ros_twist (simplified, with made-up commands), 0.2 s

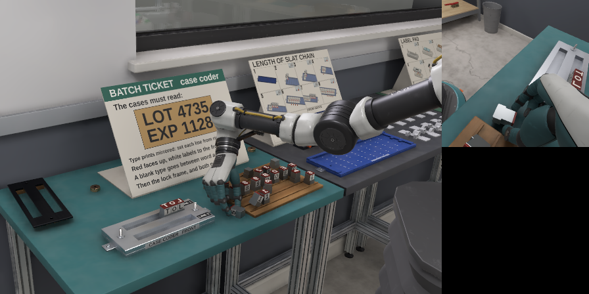R 469 -350 17, -36 18 -92, 45 89 0, 13, tips 15 27 124, 15 67 125, 6 43 74, -10 40 66, -22 39 59. Base. Camera 335 744 637, 14 -91 -38, -98 -17 5

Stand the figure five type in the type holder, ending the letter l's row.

twist: {linear: {x: -0.002, y: -0.001, z: 0.002}, angular: {x: 0.00, y: 0.00, z: 0.00}}
gripper: {position: 0.013}
thumb: {thumb_x: 0.000, thumb_y: 0.000, thumb_z: 0.000}
index: {index_x: 0.000, index_y: 0.000, index_z: 0.000}
middle: {middle_x: 0.000, middle_y: 0.000, middle_z: 0.000}
ring: {ring_x: 0.000, ring_y: 0.000, ring_z: 0.000}
little: {little_x: 0.000, little_y: 0.000, little_z: 0.000}
cmd_vel: {linear: {x: 0.000, y: 0.000}, angular: {z: 0.00}}
